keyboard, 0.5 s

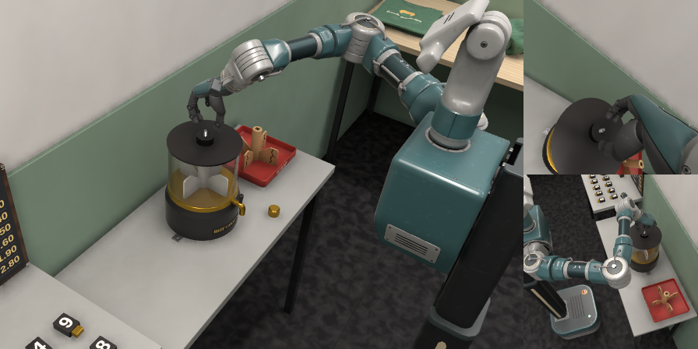R -57 741 1077, 1 100 -1, -82 1 57, 42, tips 15 18 124, 24 74 125, 5 76 125, -10 42 56, -22 42 51. Base. Camera 1054, 6 64 77, 99 -10 0

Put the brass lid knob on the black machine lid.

> d97 f2 w14 q8 z7 thumb 0 -1 0 index 0 1 0 ring 0 -2 7 little 0 -2 6
